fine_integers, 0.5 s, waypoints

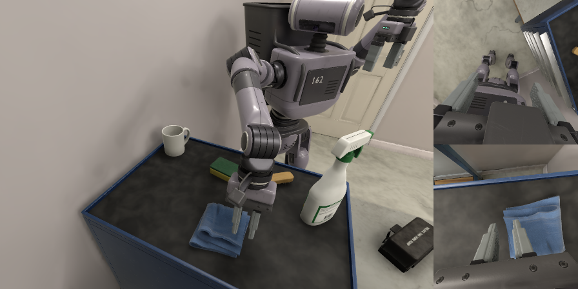R 530 -610 1035, 19 -17 -97, -69 -72 -1, 26. L 341 -24 1295, 0 0 -100, 0 -100 0, 94. Camera 758 -800 1467, -73 36 -58, 42 91 3
53034,-61022,103528,28066,-11335,3700,2647,34058,-2405,129455,-31414,10,8,9400

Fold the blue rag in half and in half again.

52914,-61143,99071,27940,-11656,3721,2647,34049,-2399,129468,-31417,10,9,9400
